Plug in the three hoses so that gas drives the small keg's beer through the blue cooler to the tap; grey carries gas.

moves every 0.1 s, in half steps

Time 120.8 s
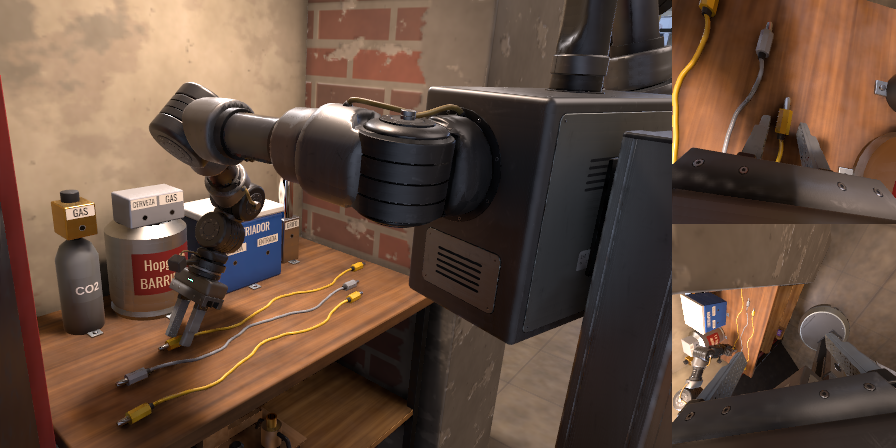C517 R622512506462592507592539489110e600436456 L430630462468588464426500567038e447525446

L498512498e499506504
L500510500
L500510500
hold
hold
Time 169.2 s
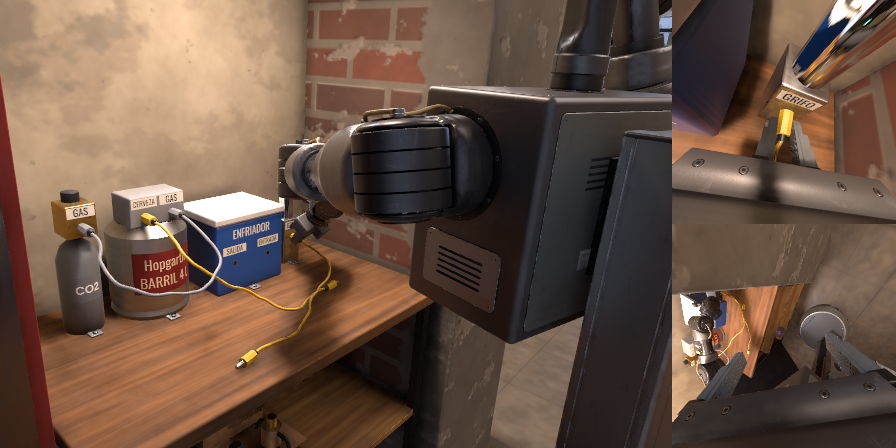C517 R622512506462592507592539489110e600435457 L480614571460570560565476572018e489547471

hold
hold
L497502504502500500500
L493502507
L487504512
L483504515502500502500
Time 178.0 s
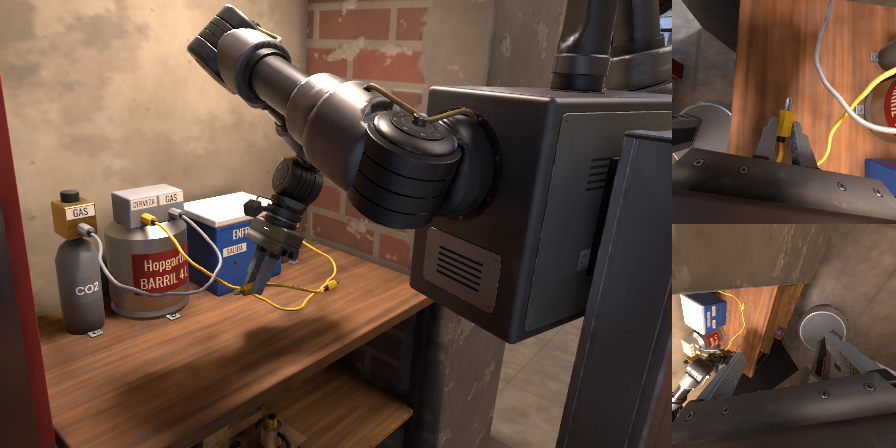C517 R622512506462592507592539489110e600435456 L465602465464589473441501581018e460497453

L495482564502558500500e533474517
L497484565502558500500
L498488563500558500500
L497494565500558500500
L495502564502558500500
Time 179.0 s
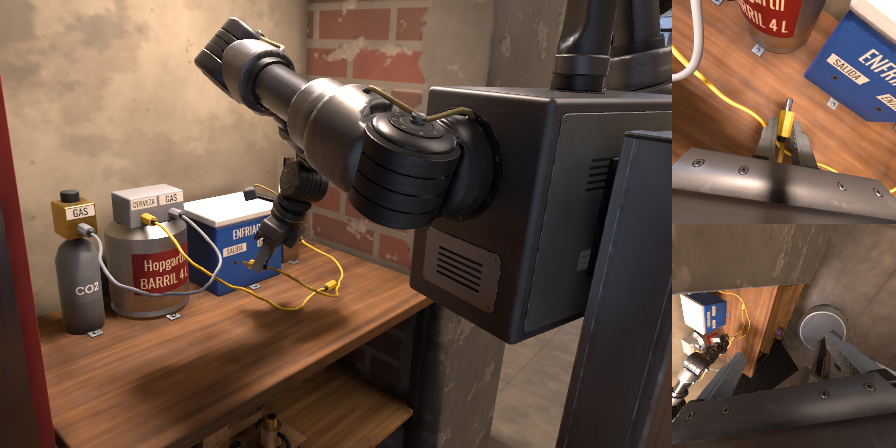C517 R622512506462592507592539489110e600436456 L464606498458589517538501592018e462501455

L497550558502554500500e458570486
L497546555502548498500e461566482
L498534540500536500500e473546484
L499522526500526500500
L502510513
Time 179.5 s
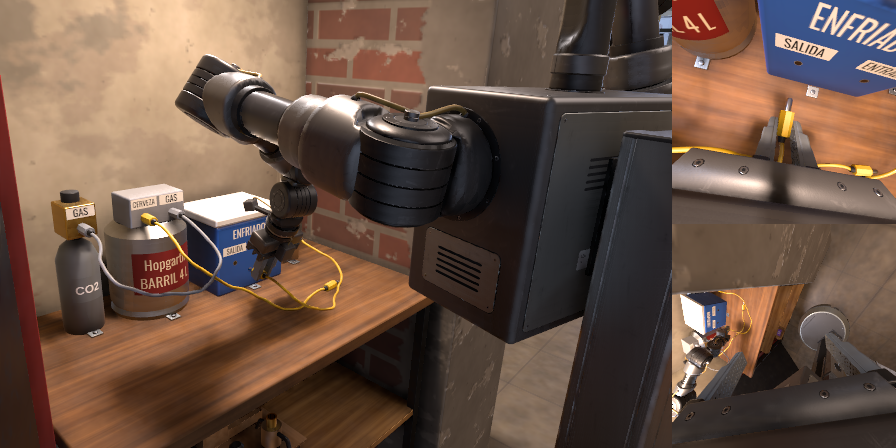C517 R622512506462592507592539489110e600435457 L463615509466589530567501575018e455515453

L501504504
hold
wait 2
L491498502500502500500
L482498509
L476498518
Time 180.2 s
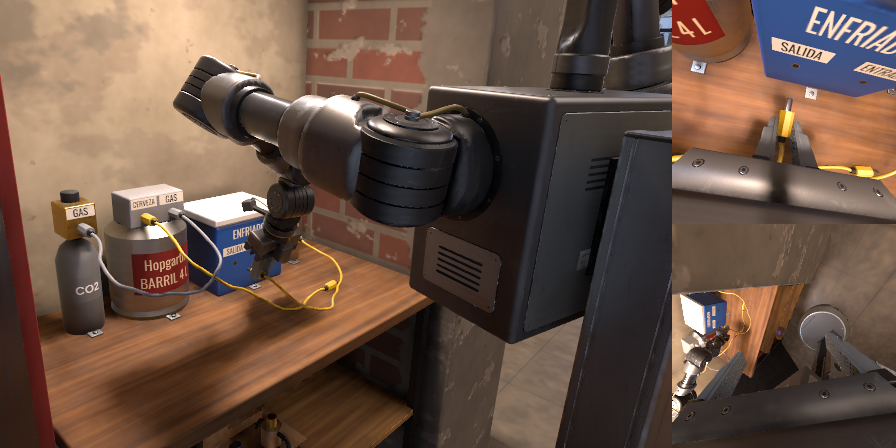C517 R622512506462592507592539489110e600435456 L462615510466589530567501574018e454515452

L475500522
L475500524
L475500522
L480500518
L483498515
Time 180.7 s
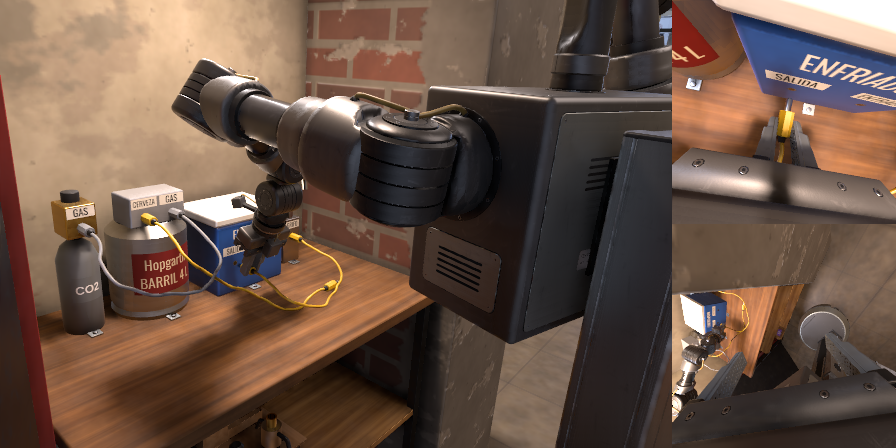C517 R622512506462592507592539489110e600435456 L455615515467589530567500574018e453517452

L485498513
L487500514
L489500512
L490500510
L493500507
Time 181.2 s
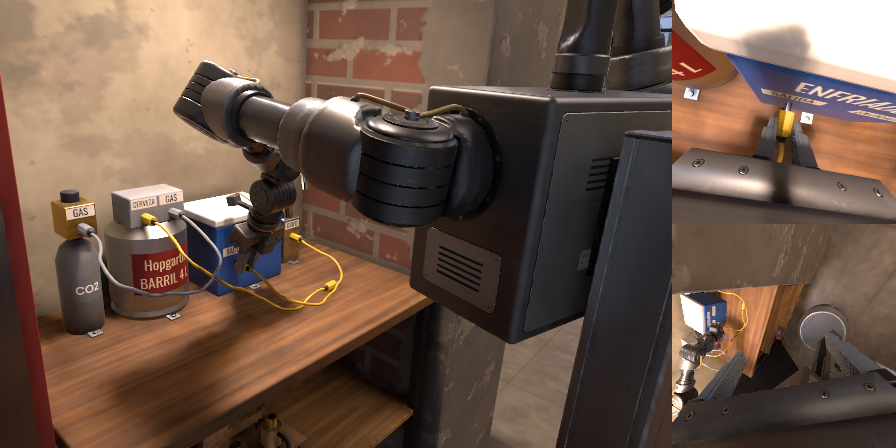C517 R622512506462592507592539489110e600435456 L452615518467589530567501574018e454517452

hold
L495500505502500500500
hold
hold
L490502508
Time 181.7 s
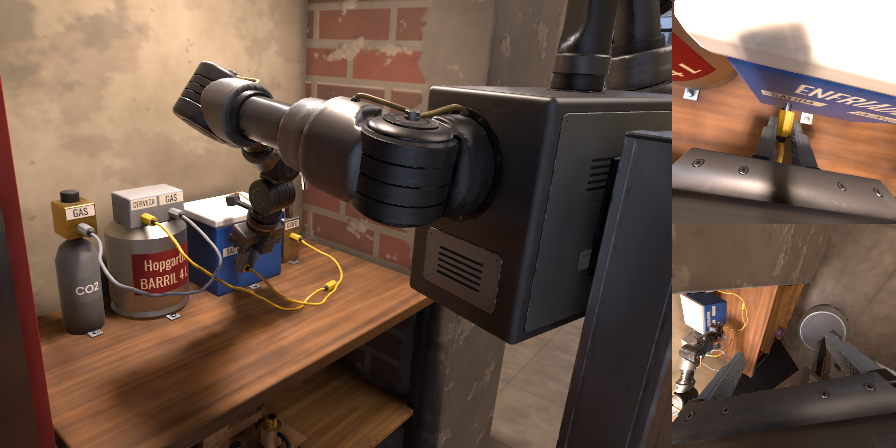C517 R622512506462592507592539489110e600435456 L452615518467590530567500574018e454517452

L485502511
L485502515e496512497
L485504515502500502500e496516497
L482504517e498516500
L478504518
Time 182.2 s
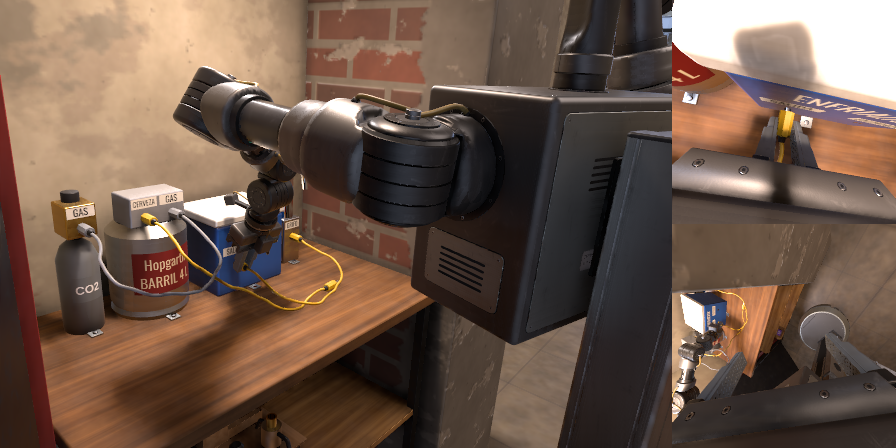C517 R622512505462592508592539489110e600435457 L451615519467589530567501574018e453520452

L475504522
L473504525504500503500
hold
L478504520
L485504513
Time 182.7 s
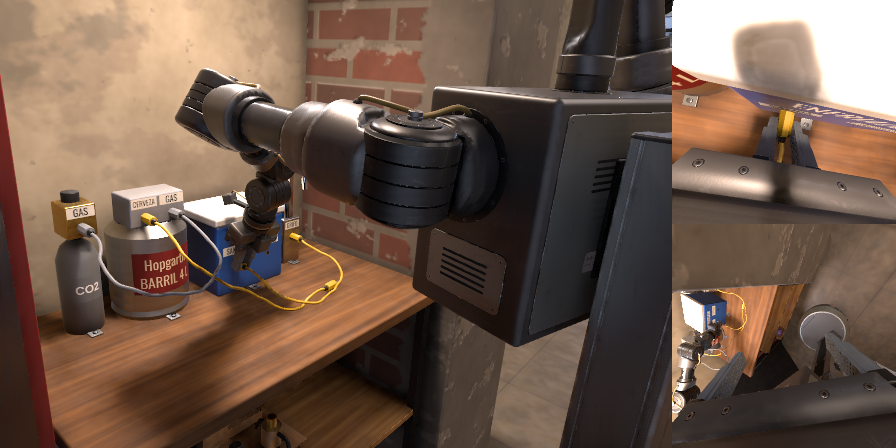C517 R623512505462592508591539489110e600436456 L450615520467590529567501574018e453520452

L495502505504500501500
L500500500502500500500
L507500495
L507500495
hold
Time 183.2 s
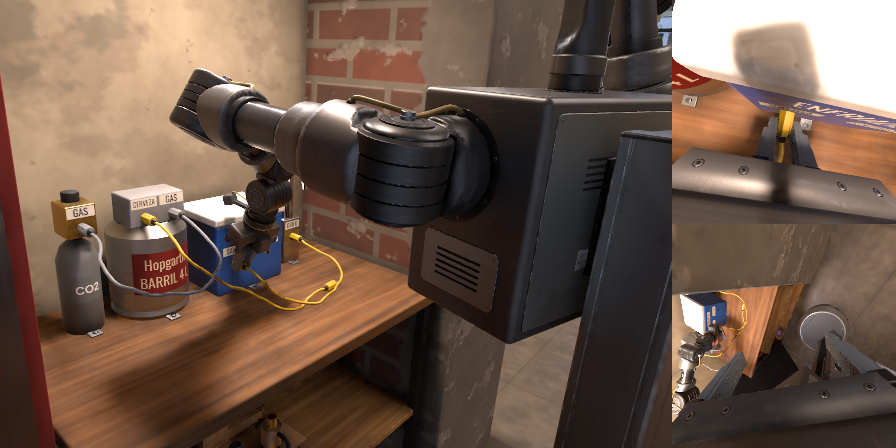C517 R621512506462592507592538489110e600436457 L450615520466589530567500574018e453520452

hold
L507500495500502498510
hold
hold
hold
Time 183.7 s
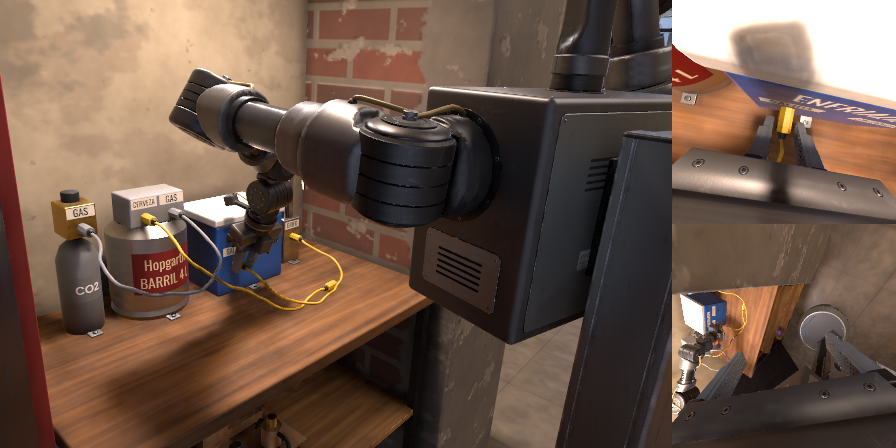C517 R622512506462592507592539489110e600436456 L451615519467589531568499574028e452520451

L503494496500500500514
L510484490
L522466480
L538446471500504500500
L553440472500518502500
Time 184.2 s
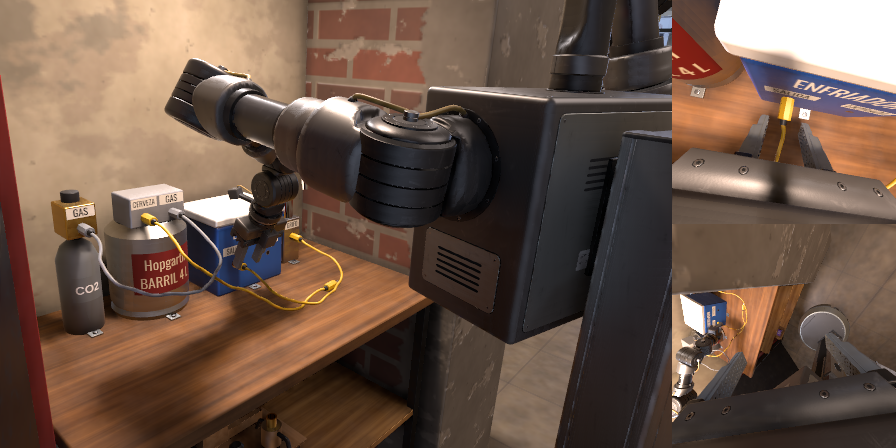C517 R622512506462592507592538489110e600436456 L455609516467589531568499573042e451515449

L562452484502538502500
L562474498504552503500
L553490509504556503500e484486478
L548500514504558501500e484496480
L546502515506558501500
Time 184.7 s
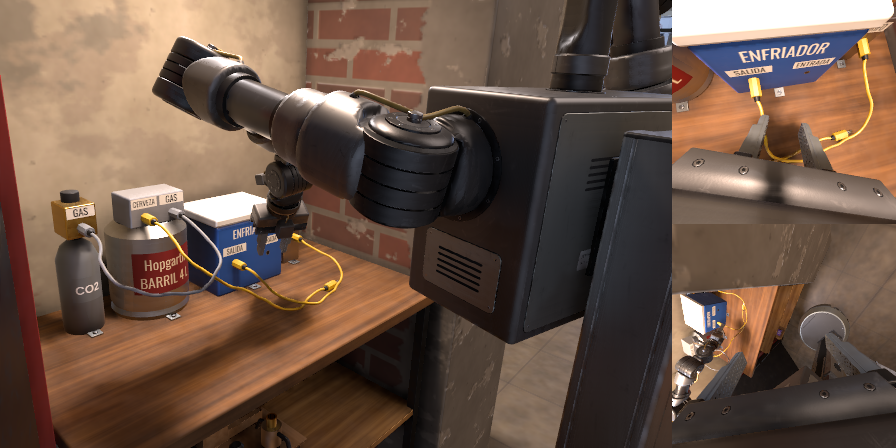C517 R622512506462592507592539489110e600435456 L470602515481588544592500539042e448509445

L548502516506558501500
L548504516506558501500
L548508516506558499500
L548512516506558499500
L546516515504556499500
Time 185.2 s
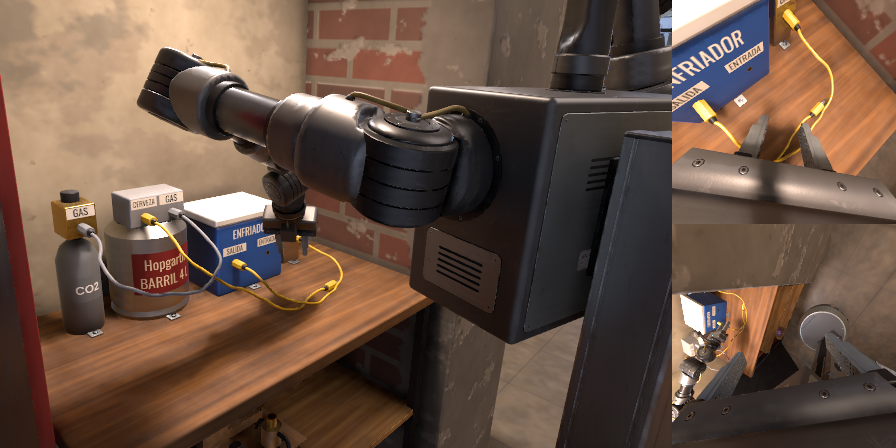C517 R622512506462592507592539489110e600435456 L482604519506585552599500488042e444513441

L548524514505558497500e499524504
L546532513505556497500
L545538511505554497500
L536534511504544499500
L525526507504530499500
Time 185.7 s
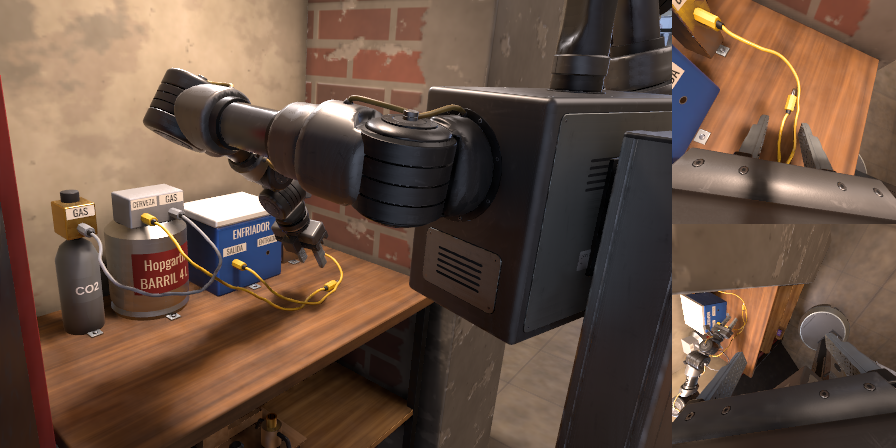C517 R622512506462592507592539489110e600436456 L493612522531583546584500445042e445521444

L515516505502518498500
hold
hold
hold
L497514504500498500497
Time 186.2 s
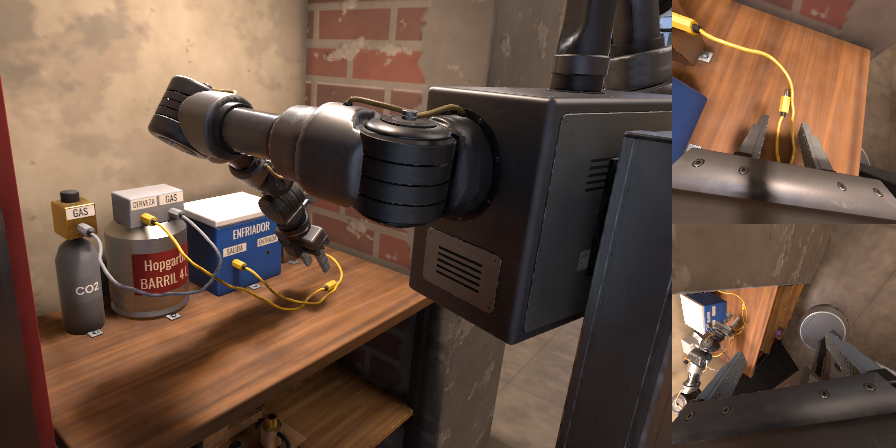C517 R622512506462592507592539489110e600436456 L495614523535582544579500439042e446523445

L496530509500496502500
L493550515500494502500
L492558519500494502500
L495556513
L499544506
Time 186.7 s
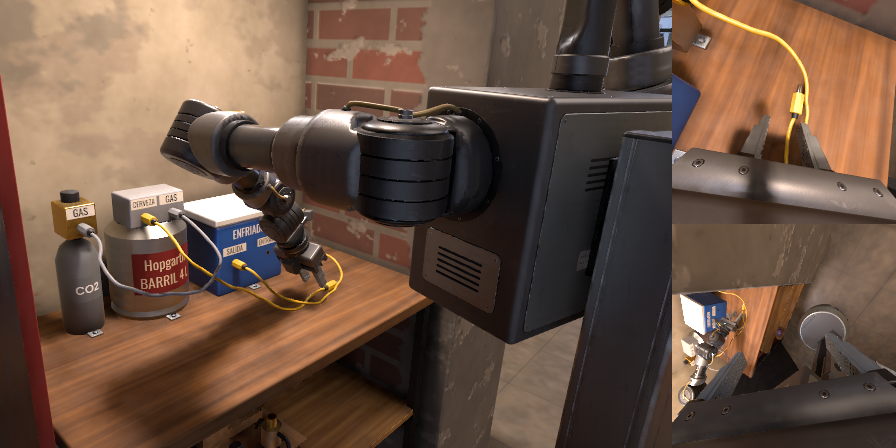C517 R622512506462592507592539489110e600436456 L494626527533583545581500441039e449531448

L506534499
L515524499
L524512501
L530504504
L533502511
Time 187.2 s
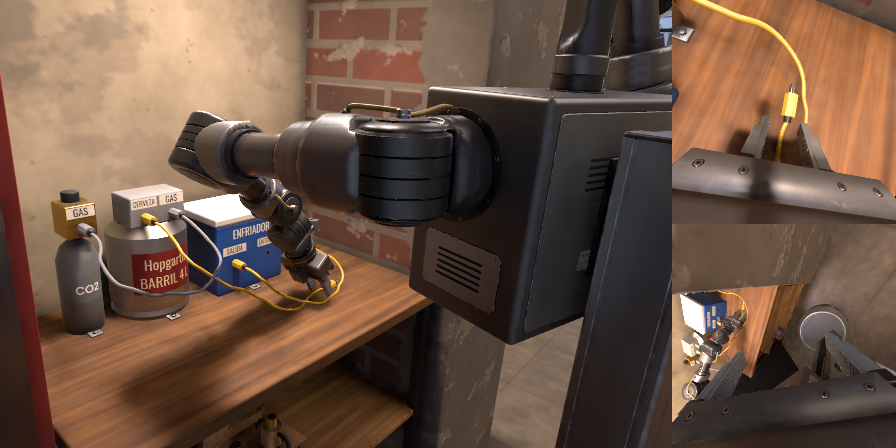C517 R622512506462592507592539489110e600436456 L498630527532583545581500442039e451536450

L529502518e524500523
L520506524
L513508525
hold
L505504507500500500461
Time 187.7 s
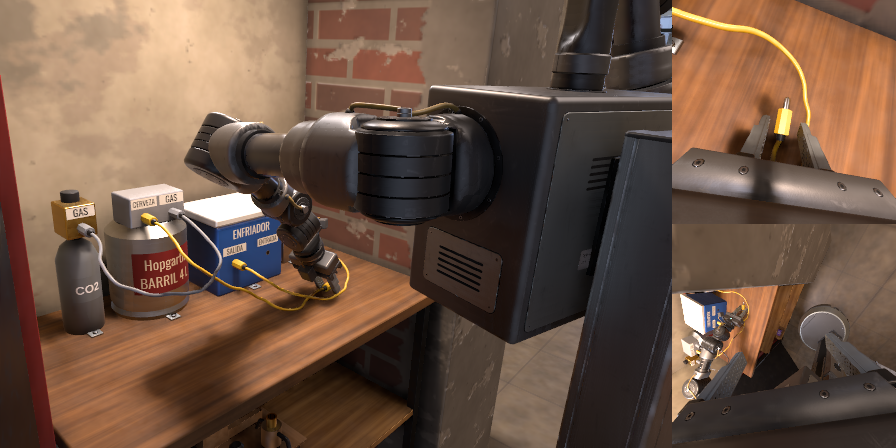C517 R622512505462592507592539489110e600435457 L502631531532583545581500442039e456536454

hold
hold
hold
hold
hold
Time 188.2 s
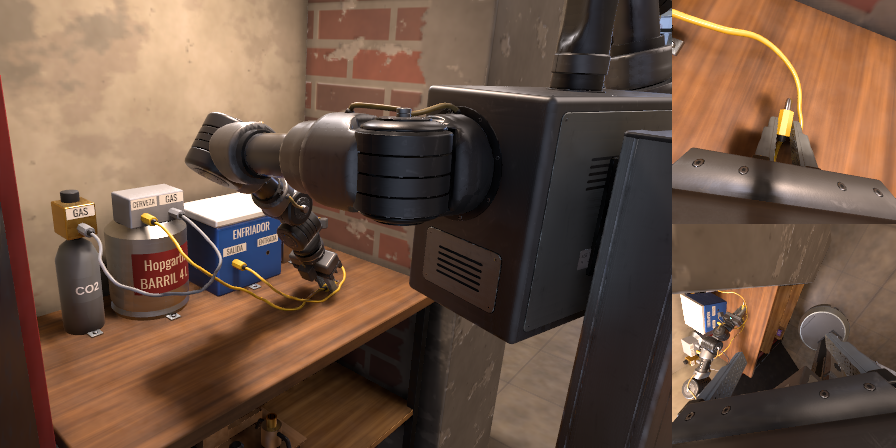C517 R622512506462592507592539489110e600435457 L502631532532583545581501442018e456536455

hold
hold
L502490500
L500472500
L496442501500494500500
L492422498500486500500
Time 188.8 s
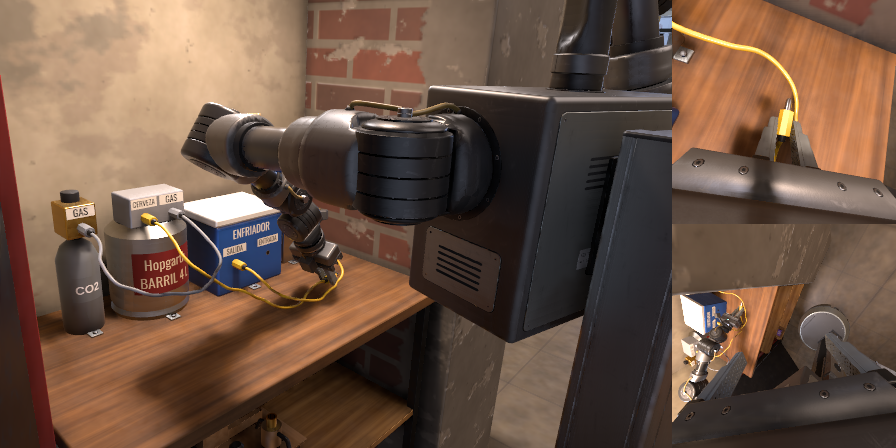C517 R622513506462592507592539489110e600435457 L502624532531583546583500444018e455533454

L482420498500470500500
L472434497500454500500
L468456498500446500500
L468470498500444500500e502474500
L468478498500444500500
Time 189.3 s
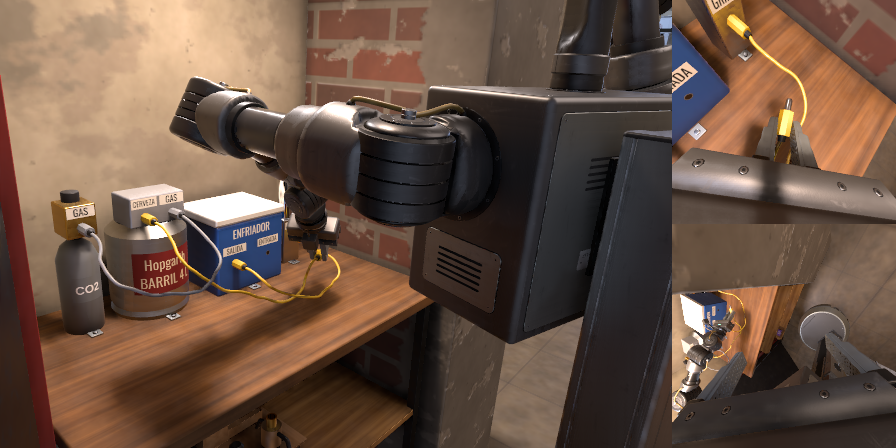C517 R622512506462592507592539489110e600435457 L495610531510583555598500482018e452523451

L470482498500444500500
L468486498500444500500
L468492496500444500500
L468498496500442500500
L468506498498444502500
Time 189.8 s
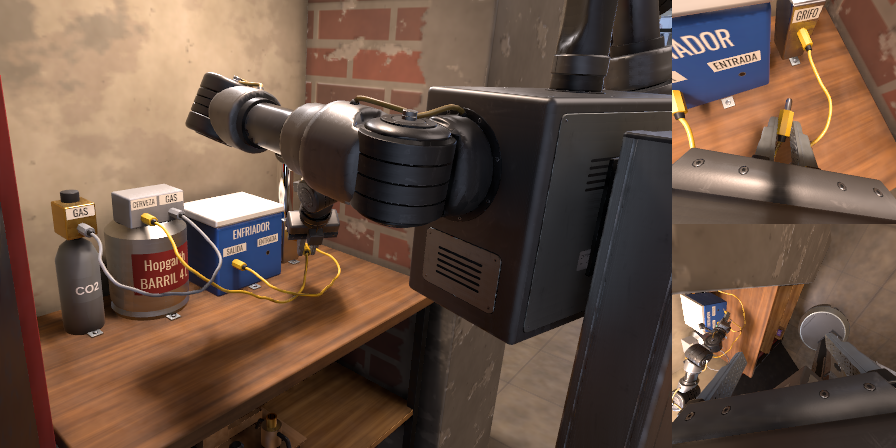C517 R622512506462592507592539489110e600436456 L486608530483583554595500531018e457521455

L468514498498444502500
L468520496500444500500e546516538
L471526494500446500500
L473526495500452500500
L480518496500464500500
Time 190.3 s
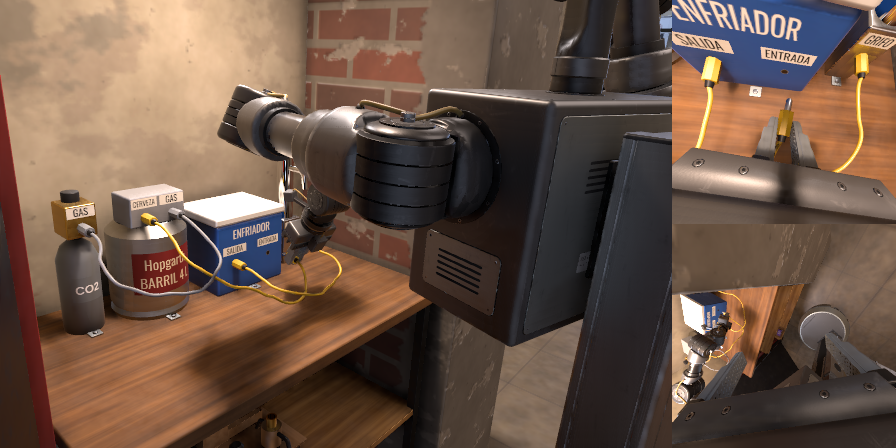C517 R622512506462592507592539489110e600436456 L479613529461583541572500570018e467525463

L488512498500476500500
L494506499
hold
L500500500
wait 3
L500500500500498500500
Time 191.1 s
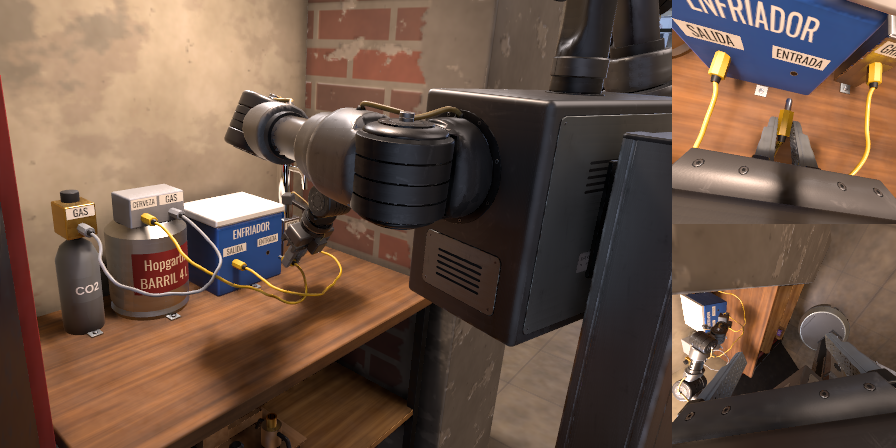C517 R622512506462592507592539489110e600436456 L478614529458583538567500574018e470527465

L502500500
L502500502
hold
L500500500
hold
hold
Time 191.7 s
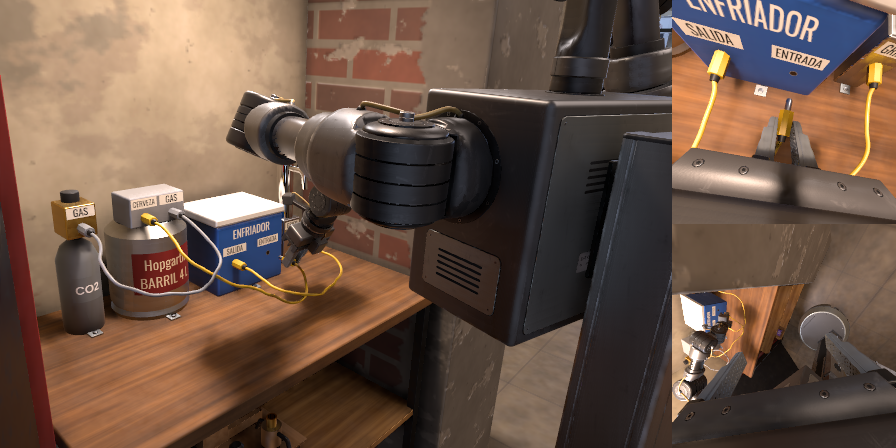C517 R622512506462592507592539489110e600436456 L478615529458583537566500575018e470527465

L491498504
L482498511
L474498519
L471498523
L475500522
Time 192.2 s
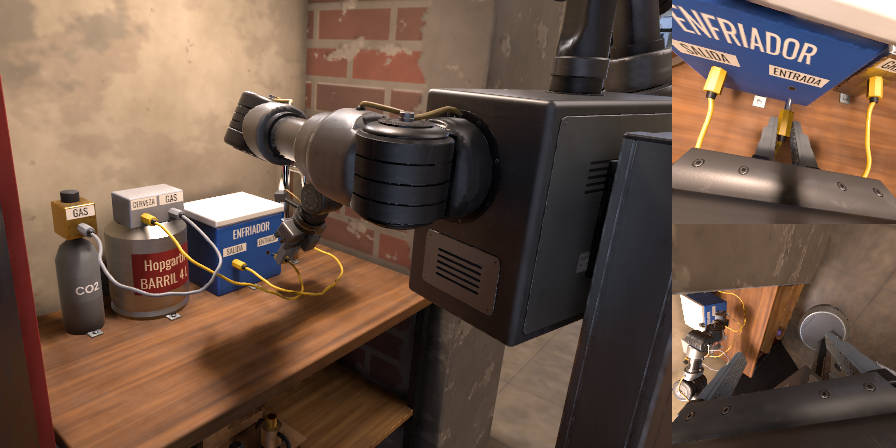C517 R622512506462592507592539489110e600436456 L473614533458583537566500575018e470528465

L480500516
L485500513
L487498512
L490500510
L490500510
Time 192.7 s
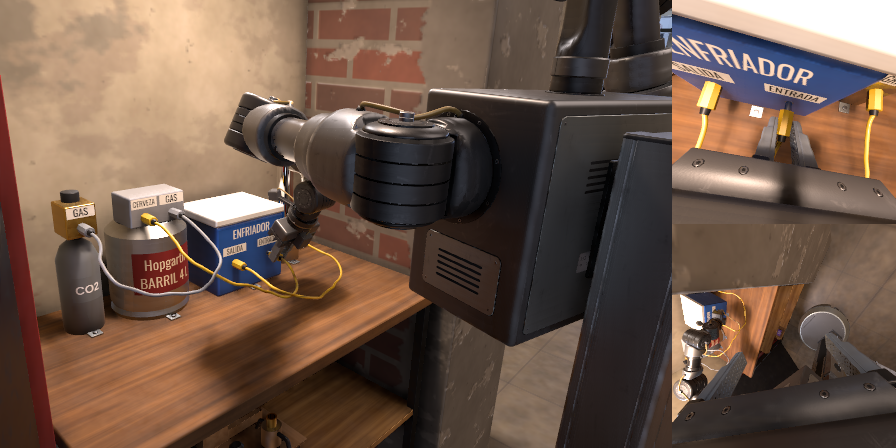C517 R622512506462592507592539489110e600436456 L469615537458583537566500575018e470528465

hold
L493498505
hold
hold
L490502508
L485504511502498502500
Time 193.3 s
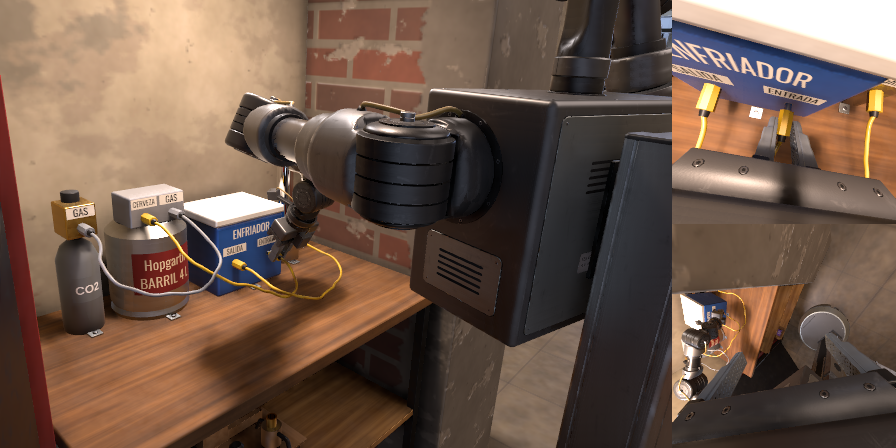C517 R622512506462592507592539489110e600436456 L469614537458583537566500575018e470528465

L483504515
L483504515502500502500
L483506515
L478506518
L473506521504500503500
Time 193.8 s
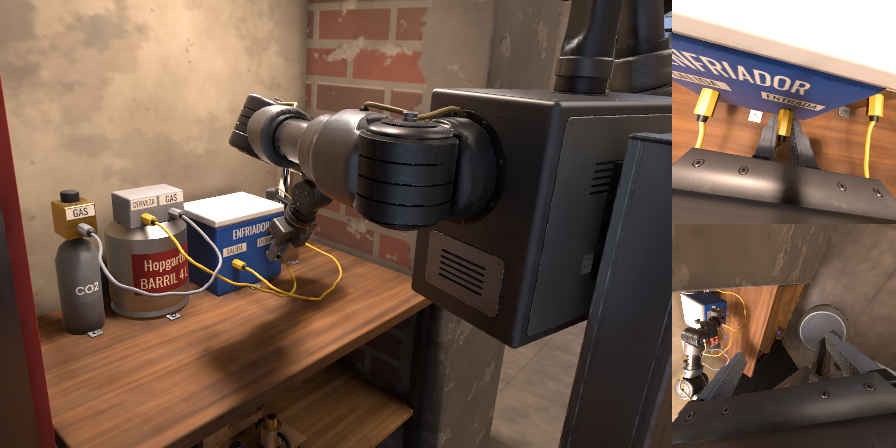C517 R623512505462592508592539489110e600436456 L468614538458583536566501575018e471529466

L471506525
hold
L478506518
L485504511
L493502505502498500500
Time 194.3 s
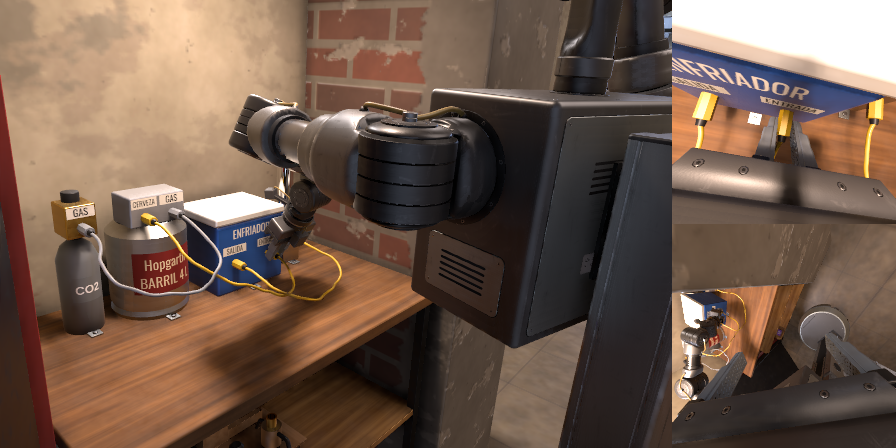C517 R622512505462592508592539489110e600436456 L467614539458583537566501575018e471529466

L500500498
L505500493
L507500493
L507500493500500500500
hold
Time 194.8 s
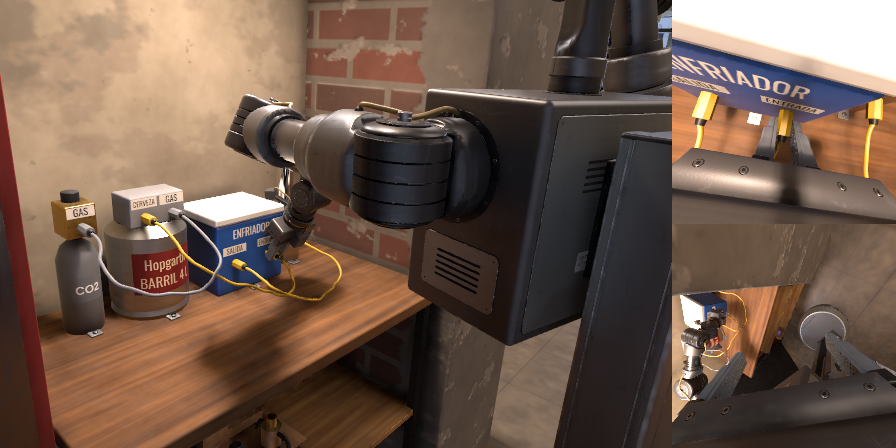C517 R621512506462592507592538489110e600436456 L467615539457582538566500575018e470529465

hold
hold
L507500493498500500510
hold
hold
hold
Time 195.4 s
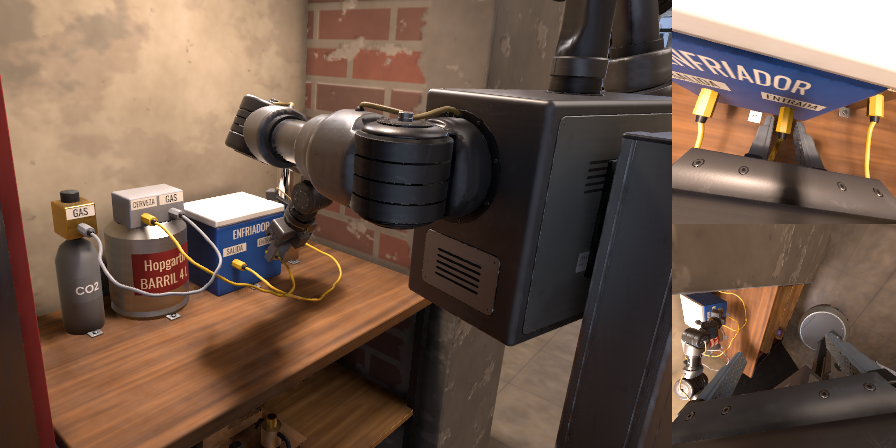C517 R622512506462592507592539489110e600436456 L468615538458583537566500575028e470529465

L503494496500500500514
L508486491
L518470483
L532450472e496456497
L542432463500500500518e500440498
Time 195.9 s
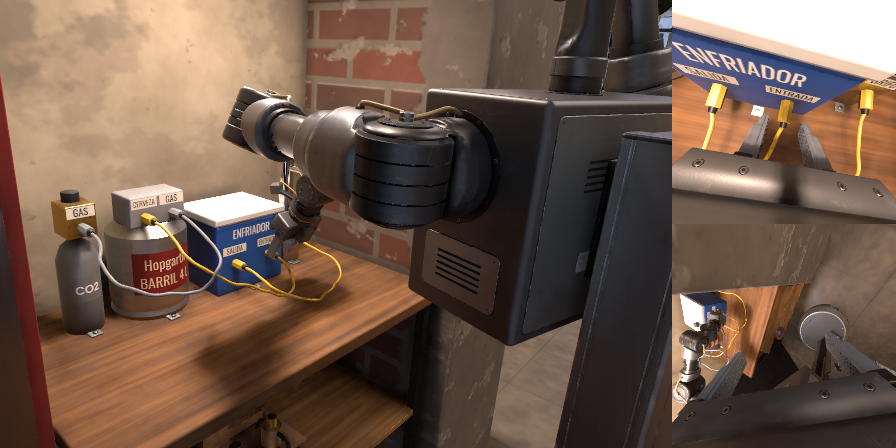C517 R622512506462592507592538489110e600436456 L471609535458583537566500575042e469524465

L547418460e512416500
L547416458e525396499
L545412460e536382495
L545410460e541382490
L543408460e538390481
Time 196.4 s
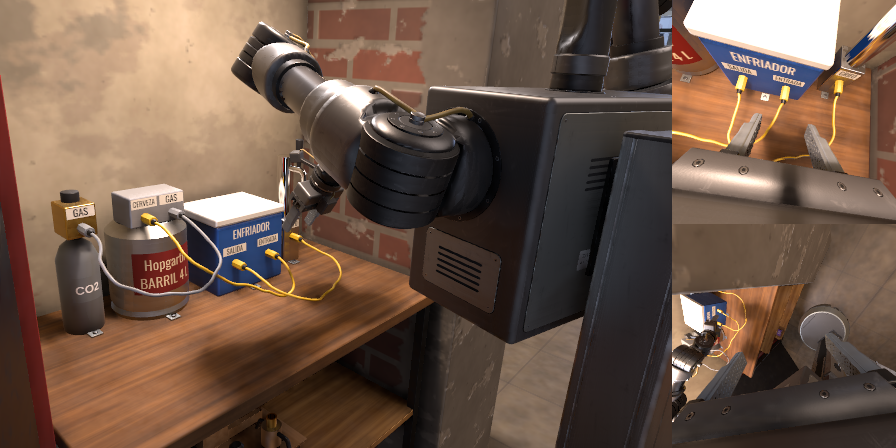C517 R622513506462592507592539489110e600435457 L483588525458582538566500575060e475499463

L542410462e539400477
L538420465e540410475
L532434474e531430478
L522454482e520456484
L513474488
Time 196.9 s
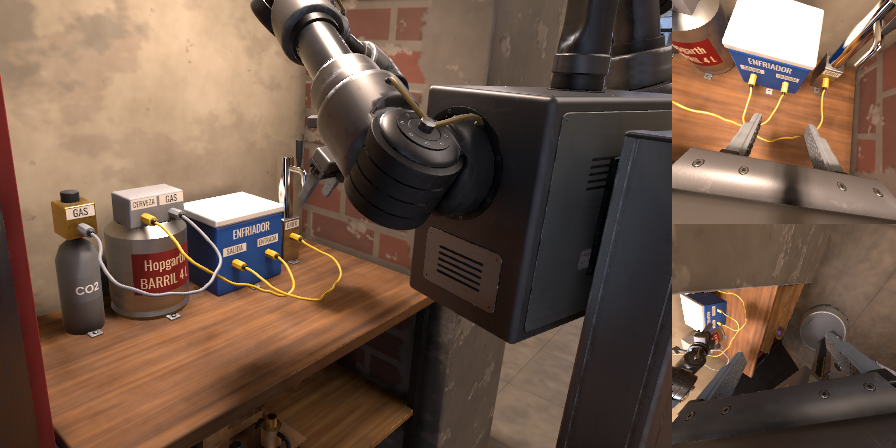C517 R622512506462592507592539489110e600435457 L492569517457582538566500575060e483479458

hold
hold
hold
hold
E502500
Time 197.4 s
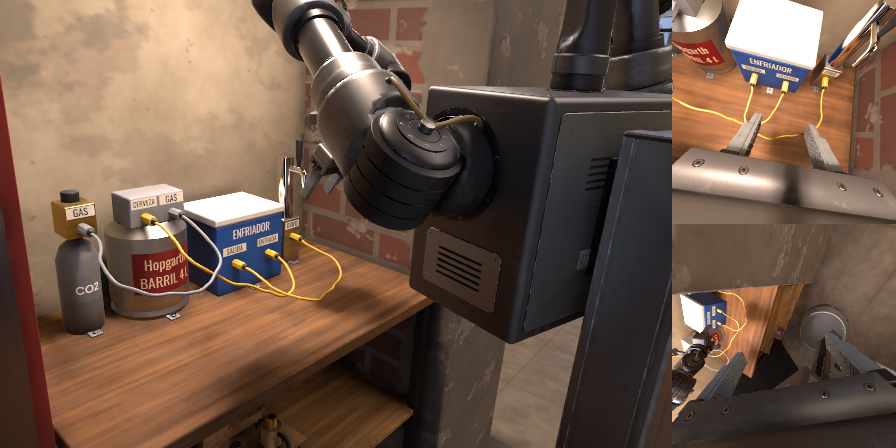C517 R622512506462592507592539489110e600435457 L492568516458583537566500575060e483478457

E519500
E548500
E578500
E595500
E590500
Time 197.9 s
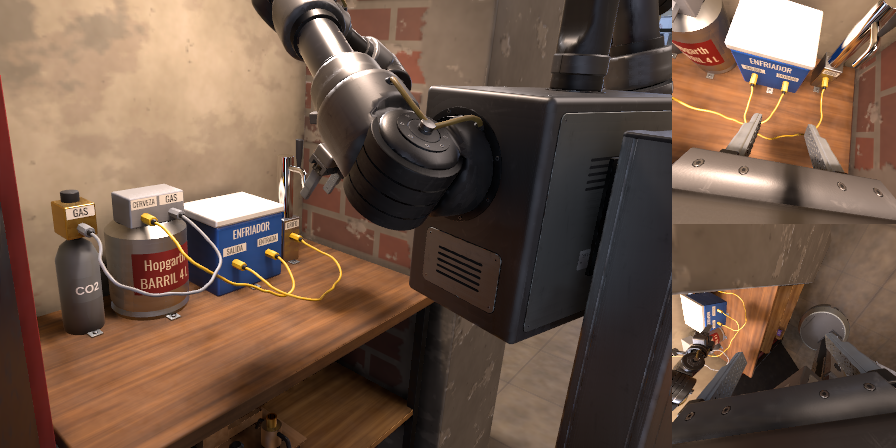C517 R622512506462592507592539489110e600435457 L492568516458583537566500575060e483478457

E563500
hold
hold
hold
hold
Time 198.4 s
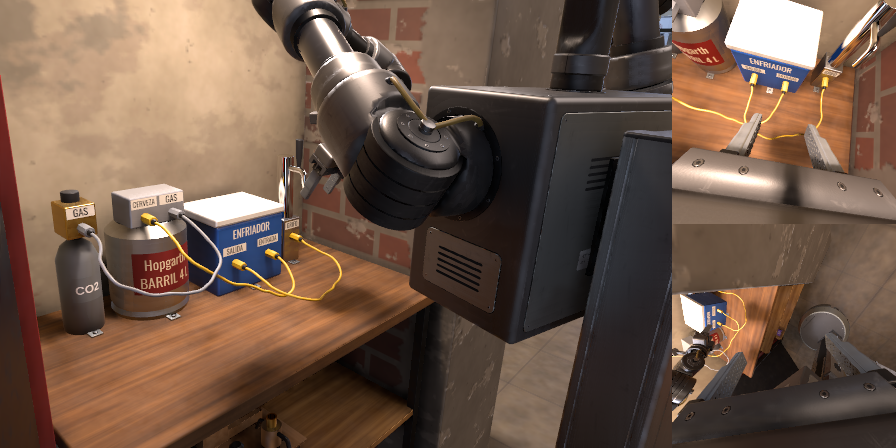C517 R622512506462592507592539489110e600435457 L492568516458583537566500575060e483478457

hold
hold
hold
hold
hold
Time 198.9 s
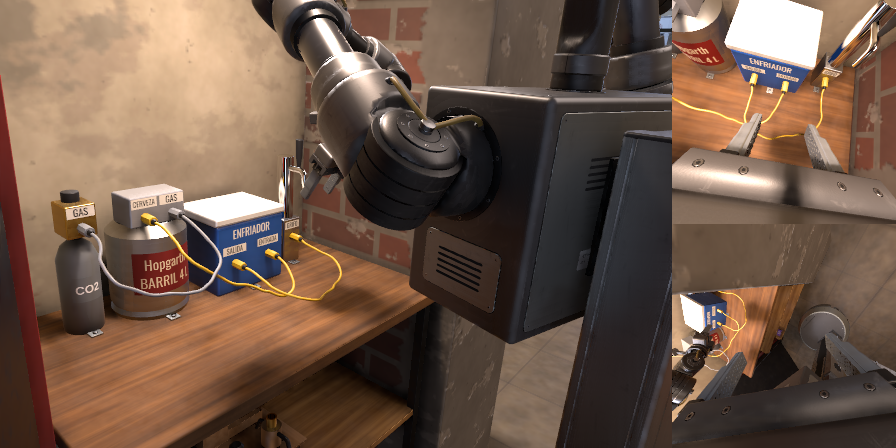C517 R622512506462592507592539489110e600435457 L492568516458583537566500575060e483478457

hold
hold
hold
hold
hold
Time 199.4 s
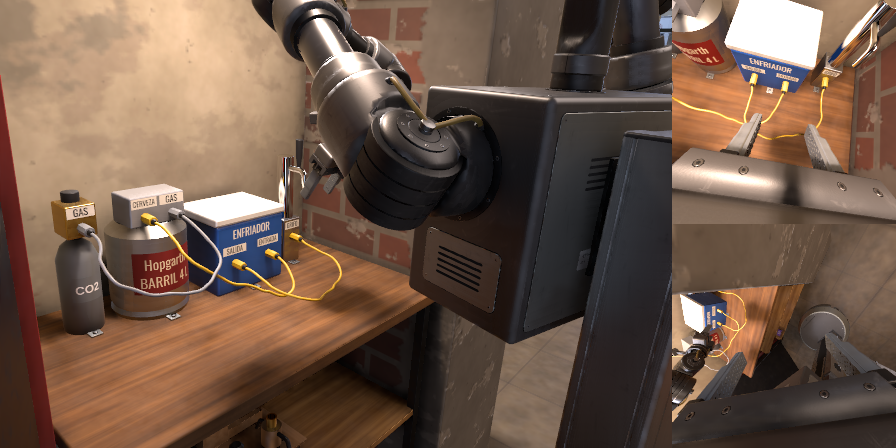C517 R622512506462592507592539489110e600435457 L492568516458583537566500575060e483478457

done
